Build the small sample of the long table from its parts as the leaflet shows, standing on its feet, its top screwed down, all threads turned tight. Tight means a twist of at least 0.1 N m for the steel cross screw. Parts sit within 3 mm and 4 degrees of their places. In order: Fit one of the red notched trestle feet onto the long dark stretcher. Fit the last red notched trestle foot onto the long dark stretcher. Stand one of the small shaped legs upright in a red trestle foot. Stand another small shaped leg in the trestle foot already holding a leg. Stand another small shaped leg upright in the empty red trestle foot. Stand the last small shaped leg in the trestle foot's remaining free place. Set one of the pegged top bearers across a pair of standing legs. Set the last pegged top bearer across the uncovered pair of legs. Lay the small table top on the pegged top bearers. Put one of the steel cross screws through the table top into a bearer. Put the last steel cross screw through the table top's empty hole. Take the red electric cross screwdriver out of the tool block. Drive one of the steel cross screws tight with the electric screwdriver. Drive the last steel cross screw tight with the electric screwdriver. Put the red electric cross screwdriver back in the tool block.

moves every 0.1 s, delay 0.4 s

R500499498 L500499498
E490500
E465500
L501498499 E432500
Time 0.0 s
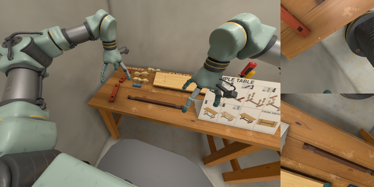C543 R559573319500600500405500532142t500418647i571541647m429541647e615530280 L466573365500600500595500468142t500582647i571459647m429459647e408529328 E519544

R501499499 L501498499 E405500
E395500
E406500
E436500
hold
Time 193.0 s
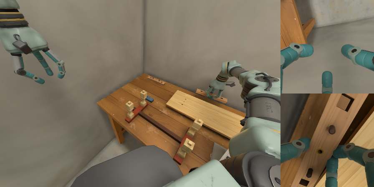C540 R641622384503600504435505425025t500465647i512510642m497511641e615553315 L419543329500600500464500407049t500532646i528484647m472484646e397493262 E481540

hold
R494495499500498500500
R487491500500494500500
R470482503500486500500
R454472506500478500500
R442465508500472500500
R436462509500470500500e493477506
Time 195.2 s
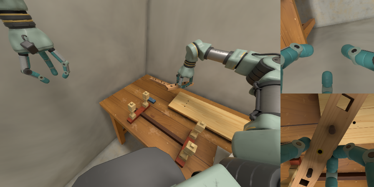C540 R562592379499600506530506405025t500465647i512510642m497511641e607534319 L420543329500600500464500407049t500532646i528484647m472484646e397493262 E481540

R428489475501484500500
R428489475500484500500
R428489475500485500500
R429489475500485501500
R431491475501485501500
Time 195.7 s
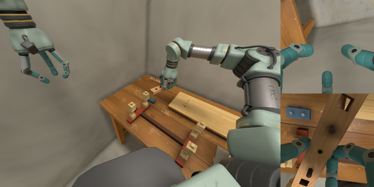C540 R536588371498600506548506412025t500465647i512510642m497511641e595529326 L420543329500600500464500407049t500532646i528484647m472484646e398493262 E481540

R440499478501487500500
R452509482501489500500
R470518489
R486521494
R496516497
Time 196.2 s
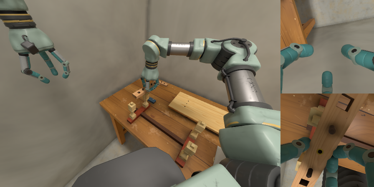C540 R506586361497600507566507425025t500465647i512510642m497511641e576525334 L420543329500600500464500407049t500532646i528484647m472484646e398493262 E481540

hold
hold
R500499499
hold
hold
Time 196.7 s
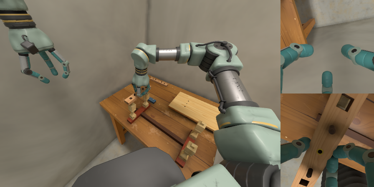C540 R501592359497600507569507428025t500465647i512510642m497511641e570529336 L420543329500600500464500407049t500532646i528484647m472484646e398493262 E481540

hold
hold
R502499500
hold
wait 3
R500500499
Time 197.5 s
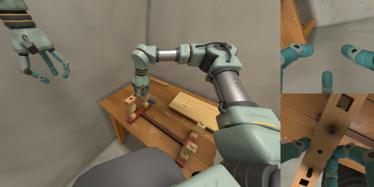C540 R501593359497600507569507428025t500465647i512510642m497511641e571529336 L420543329500600500464500407049t500532646i528484647m472484646e398493262 E481540

R501502498499500500500
R501504498
R501504498
hold
hold
hold
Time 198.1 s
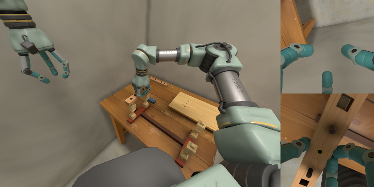C540 R501593359497600506569507428025t500465647i512510642m497511641e571530336 L420543329500600500464500407049t500532646i528484647m472484646e398493262 E481540

hold
R500501498500500499500
R501502498
R500503499
R500502499
R500502499
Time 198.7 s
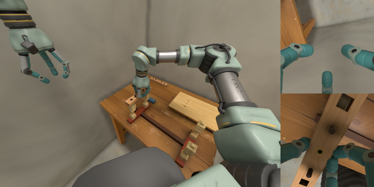C540 R501594359497600506569506428025t500465647i512510642m497511641e571530337 L420543329500600500464500407049t500532646i528484647m472484646e398493262 E481540

R501502499
R501503498
R500503498
R500503499
R500503499
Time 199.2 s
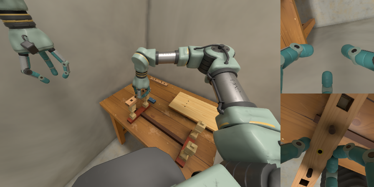C540 R501596359498600506569506428025t500465647i512510642m497511641e570531337 L420543329500600500464500407049t500532646i528484647m472484646e398493262 E481540

R500502499
hold
hold
hold
R500500499
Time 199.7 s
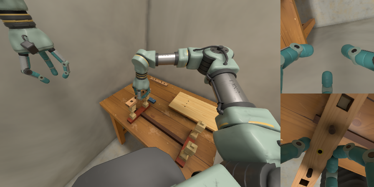C540 R501598359498600505569506428025t500465647i512510642m497511641e571532337 L420543329500600500464500407049t500532646i528484647m472484646e398493262 E481540

hold
R500502499
R500503499
R500503498
R500503498t500527489i500488497m497482496
Rt500510497i500496499m500496499
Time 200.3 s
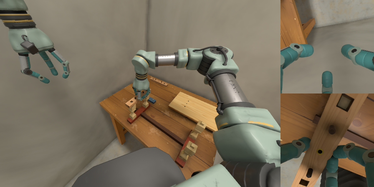C540 R501599359498600506569506428025t500465647i512510642m497511641e570533337 L420543329500600500464500407049t500532646i528484647m472484646e398493262 E481540

Rt500499500i501500500m499500500
R501501499t500498500i502501500m498501500
Rt500497500i503501500m496501500
Rt500497500i504502501m495502501
Rt500491500i516507503m477509504
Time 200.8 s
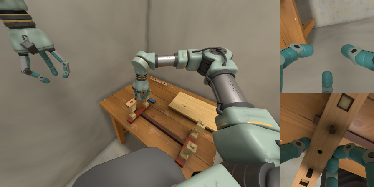C540 R501600359497600506569506428027t500464647i512511642m497512641e570533338 L420543329500600500464500407049t500532646i528484647m472484646e398493263 E481540

Rt500493500i516507504m472508504
Rt500498500i514506503m478505503
Rt500504500i508503502
Rt500506500m496500501
R500496499m498500501
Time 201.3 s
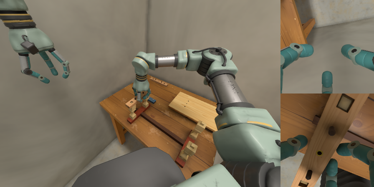C540 R501600359498600506569506428058t500455647i527517645m474519645e571534337 L420543329500600500464500407049t500532646i528484647m472484646e398493262 E481540

R500492499
R500485498i501500500
R500479498
R500475499
R500474499
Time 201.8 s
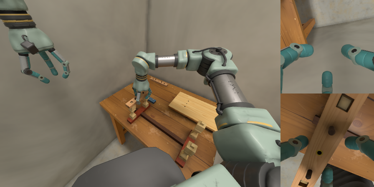C540 R501599359498600506569506428062t500460647i533519646m467520647e571533337 L420543329500600500464500407049t500532646i528484647m472484646e398493262 E481540

R500478499
R500484499
hold
R500495499
hold
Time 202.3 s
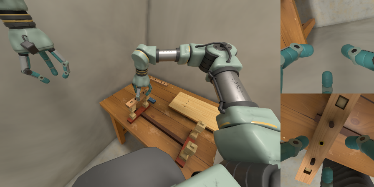C540 R501590359497600506569506428062t500461647i533519646m467520647e571528336 L420543329500600500464500407049t500532646i528484647m472484646e398493262 E481540

hold
hold
R500485498
R500470499
R502458499
R503454499
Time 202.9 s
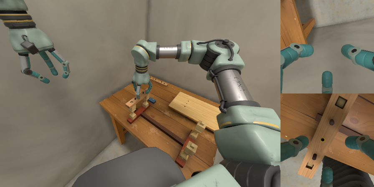C540 R501589359498600506569506428062t500461647i533519646m467520647e570527336 L420543329500600500464500407049t500532646i528484647m472484646e398493262 E481540

R502460498
R499468498
R498479499
R498488499
hold
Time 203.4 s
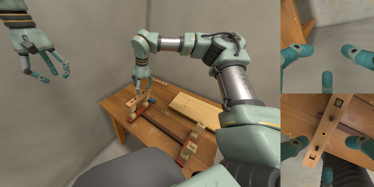C540 R502575359497600506569506428062t500461647i533519646m467520647e570519333 L420543329500600500464500407049t500532646i528484647m472484646e398493262 E481540

hold
hold
hold
B500501497
B500504492
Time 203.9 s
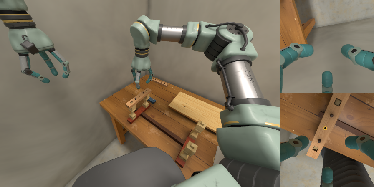C540 R501570359498600506569506428062t500461647i533519646m467520647e569516332 L420543329500600500464500407049t500532646i528484647m472484646e398493262 E481540

B501506486
B501509480
B501512474
B502514468
B502516463
B502519458
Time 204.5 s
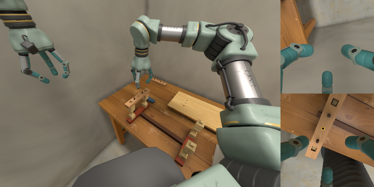C540 R501570359497600506569506428062t500461647i533519646m467520647e569516331 L420543329500600500464500407049t500532646i528484647m472484646e397493263 E481540

B503521453
B503523448
B503525443
B504528438
B505529434
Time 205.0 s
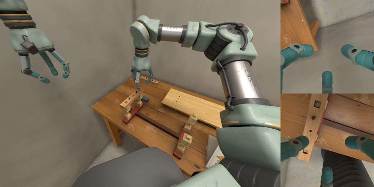C540 R501570359497600506569506428062t500461647i533519646m467520647e570516330 L420543329500600500464500407049t500532646i528484647m472484646e397493264 E481540

B505531431
B505532428
B505534424
R500498498 B505535421
B505536419
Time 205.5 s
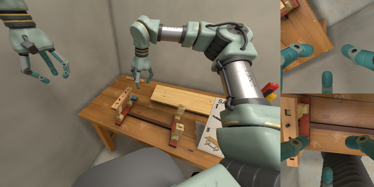C540 R501570359497600506569506428062t500461647i533519646m467520647e569516332 L420543330500600500464500407049t500532646i528484647m472484646e398493263 E481540

B506536417
B507537415
B507538414
B506538414
B506538413
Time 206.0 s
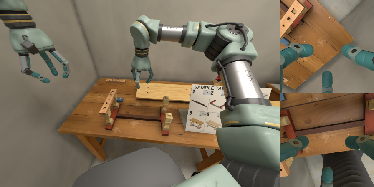C540 R501570359497600506569506428062t500461647i533519646m467520647e569516332 L420543330500600500464500407049t500532646i528484647m472484646e398493263 E481540

B506538413
B506538413
B506538414
B506538416
B506537418
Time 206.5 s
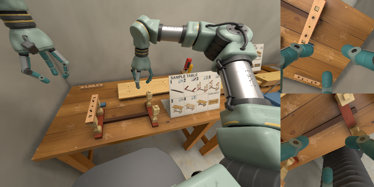C540 R501570359497600506569506428062t500461647i533519646m467520647e569516332 L420543330500600500464500407049t500532646i528484647m472484646e398493263 E481540

B506536419
B506534421
B506533425
B505532428
B504531431
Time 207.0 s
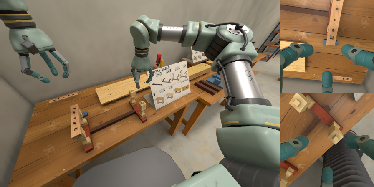C540 R501570359498600506569506428062t500461647i533519646m467520647e570516330 L420543330500600500464500407049t500532646i528484647m472484646e397493266 E481540

B504529435
B504527440
B504525444
B503523448
B503520453
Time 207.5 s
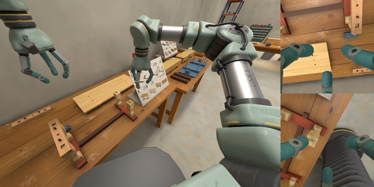C540 R501570359497600506569506428062t500461647i533519646m467520647e570516330 L420543329500600500464500407049t500532646i528484647m472484646e398493265 E481540

B502518458
B502516464
B502514470
B501511475
B501508481
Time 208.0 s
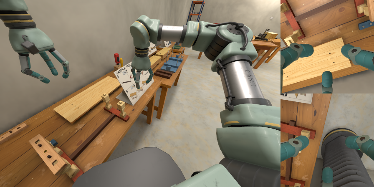C540 R501570359498600506569506428062t500461647i533519646m467520647e569516332 L420543329500600500464500407049t500532646i528484647m472484646e398493262 E481540

B501506487
B500503493
hold
hold
hold
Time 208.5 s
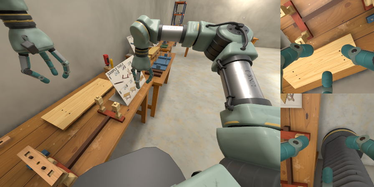C540 R501570359498600506569506428062t500461647i533519646m467520647e569516332 L420543329500600500464500407049t500532646i528484647m472484646e398493263 E481540

hold
hold
E506499
E525498
E553496
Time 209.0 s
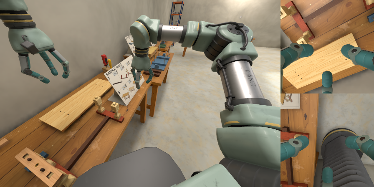C540 R501570359497600506569506428062t500461647i533519646m467520647e569516332 L420543329500600500464500407049t500532646i528484647m472484646e398493262 E481540

E586494
E616491
E639490
E652489
E654488
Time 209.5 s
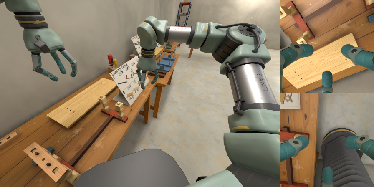C539 R524570357499600506555506417062t500461647i533519646m467520647e586516318 L439543342500600500447500415049t500532646i528484647m472484646e405493280 E491539

E645489
E625490
E597493
E562495
hold
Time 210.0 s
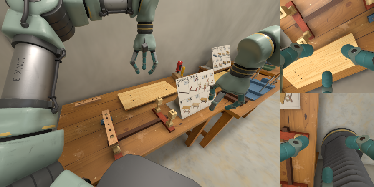C536 R601571311503600505488506401062t500461647i533519646m467520647e623517241 L526544355500600500405500469049t500532646i528484647m472484646e461495329 E531536

hold
hold
hold
hold
hold
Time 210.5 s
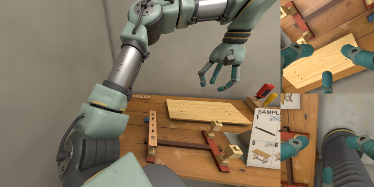C534 R626572262505600504449506414062t500461647i533519646m467520647e617518189 L576545333500600500401500511049t500532646i528484647m472484646e505495336 E556534

L496502503500502500500t500502500i502499500m498499500
L492506508500504500500t500509500i508495500m492496500
L484514519501508500500
L477521529502513500500
L469529540502517500500
L464534546502520501500
L462537550502522501500
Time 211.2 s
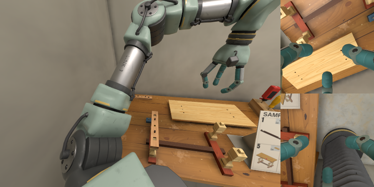C534 R626572261505600504448506415062t500461647i533519646m467520647e617518189 L575547334500600500401500515062t500539646i534481647m467481646e504496338 E556534

L461538551502523501500
L461538551502523501500
L461539551503523501500e466533526
L461539551503523501500e466535524
L460539551503523500500e466539523
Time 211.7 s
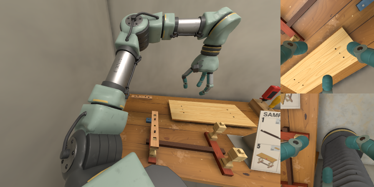C534 R626572261505600504448506415062t500461647i533519646m467520647e617518188 L562560353500600503409499541067t500541646i536479647m464480646e491504349 E556534

L461538551503523501500e468537519
L461538551502523501500e471537516
L462538551503523501500e474537514
L462539552503523502500
L463538552503523502500
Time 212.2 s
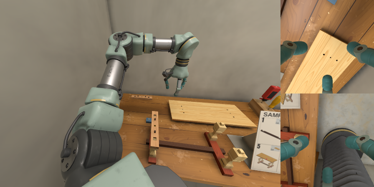C534 R626572261505600504448506415062t500461647i533519646m467520647e617518188 L546577374501600506427496568067t500541646i536479647m464480646e476518359 E556534

L463538553503523502500e485532508
L464539552503523502500e488528506
L464539553504523503500e492527505
L464538553504523503500e497522504
L464538553504523503500
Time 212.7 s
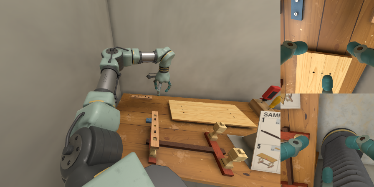C534 R626572261505600504448506415062t500461647i533519646m467520647e617518188 L532593395501600508452493587067t500541646i536479647m464480646e466532363 E556534

L464538552503524502500
L464538552503524502500
L463538552503524502500
L465536550504523502500
L472528540504518502500
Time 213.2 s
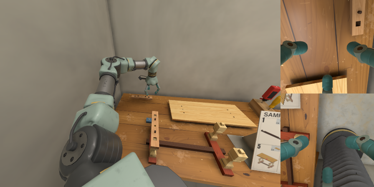C534 R626572261505600504448506415062t500461647i533519646m467520647e618518188 L519608415500599512479489597067t500541646i536479647m464480646e463541365 E556534

L481519526503512501500
L490509513
hold
L499499500501501500500
hold
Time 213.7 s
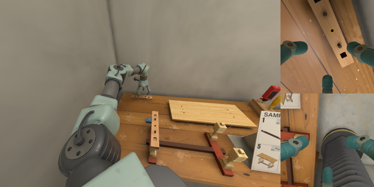C534 R626572261505600504448506415062t500461647i533519646m467520647e618518188 L506622435502599514509486599067t500541646i536479647m464480646e470551366 E556534

hold
hold
L499506498
L498514497
L498524497
L499529497
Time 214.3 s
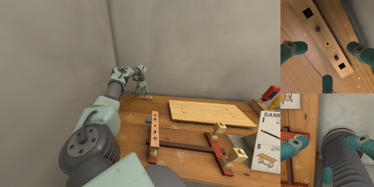C534 R626572261505600504448506415062t500461647i533519646m467520647e618518188 L504624438502599515513484598067t500541646i536479647m464480646e472553366 E556534

L499530498
L499528498
L499521498
L499514497
L500507497
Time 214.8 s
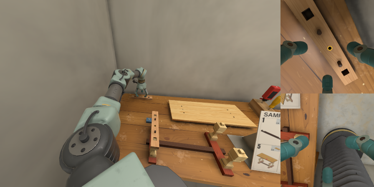C534 R626572261505600504448506415062t500461647i533519646m467520647e618518188 L504632438502599515513485598067t500541646i536479647m464480646e473558366 E556534

hold
hold
Lt500496500i496502500m503501500
Lt500495500m504502500
hold
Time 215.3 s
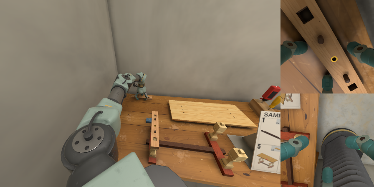C534 R626572261505600504448506415062t500461647i533519646m467520647e618518188 L504640438502599515513484598067t500541646i536479646m464480646e475562366 E556534

Lt500495500i496502500m504502500
L499499498t500495500i496502500m504502500
Lt500501500i496502500m504502500
Li496502500m504502500
Li496502500m504502500
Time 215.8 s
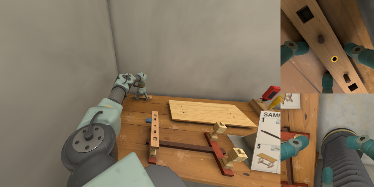C534 R626572261505600504448506415062t500461647i533519646m467520647e618518188 L504640438502599515513485598059t500536646i534481646m468482646e476562366 E556534

Li496502500m504502500
Li496502500m504502500
Li496502500m504502500
Li496502500m504502500
Li496502500m504502500
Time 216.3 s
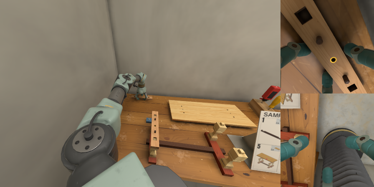C534 R626572261505600504448506415062t500461647i533519646m467520647e618518188 L504640438502599515513485598053t500537647i530483646m472484646e475562366 E556534

Li496502500m504502500
Li496502500m501501500
Li496502500m499500500
Li496502500
Li496503500
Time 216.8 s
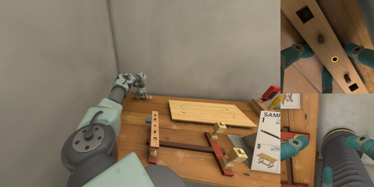C534 R626572261505600504448506415062t500461647i533519646m467520647e618518188 L504640438502599515513485598046t500537647i525486646m477486646e475562366 E556534

Li496503500
Li496503500m499500500
Li495503500
Li495503500
Li495504499
Lt500499500i494504499
Li494504499
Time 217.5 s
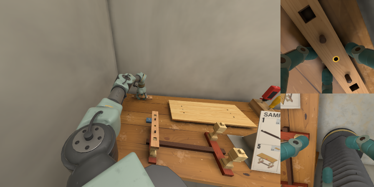C534 R626572261505600504448506415062t500461647i533519646m467520647e618518188 L504640438502599515513484598043t500538647i519488647m477487646e475562366 E556534

Lt500494499i493505497m506504498
Lt500482495i483512489m519511491
Lt500472490i474518479m529516483
Lt500470488i475520479m524515484
L499494498i479519481m518515486
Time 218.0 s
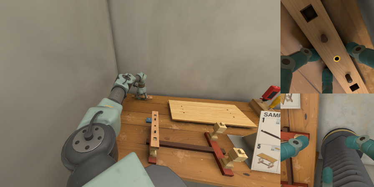C534 R626572261505600504448506415062t500461647i533519646m467520647e618518188 L504640438502599515513484598036t500538647i513490647m480488645e475562366 E556534

L500489498
L499478498
L500469497
L499462497
L499461497
